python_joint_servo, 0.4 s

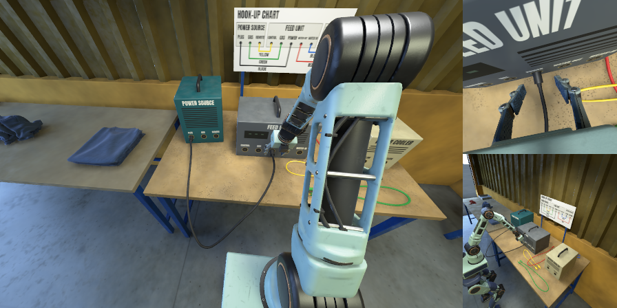R joints -4 28 -9 114 27 16 -31, 580 -27 89, 40 2 -92, 4 -100 0, 74. Torso joints 346. Base. Camera -1 143 662, 69 7 -72, 10 -100 0
arm.servo_j([-0.062, 0.495, -0.163, 1.996, 0.466, 0.275, -0.533])
arm.gripper.move(0.074)
torso.move(0.346)
base.move(0.000, 0.000, 0.000)

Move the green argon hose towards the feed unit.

arm.servo_j([0.187, 0.414, -0.084, 1.989, 0.460, 0.491, -0.928])
arm.gripper.move(0.090)
